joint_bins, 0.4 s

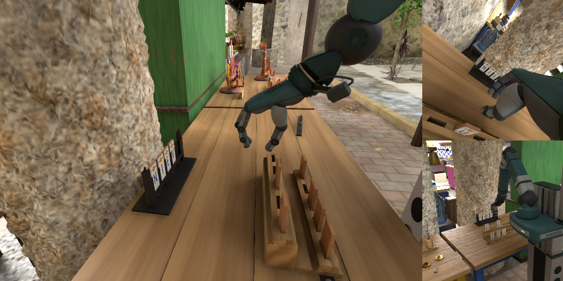R joints 92 37 125 -24 -3, 52 -513 182, -4 -10 -99, 0 -100 10, 31, tips 15 24 124, 21 70 125, 4 70 125. Torso joints 791. Base. Camera 472 -446 387, -84 -35 -43, -37 93 -4

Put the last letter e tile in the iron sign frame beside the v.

120 123 180 80 149 81 128 128 128 128 128 128 128 128 128 128 128 128 128
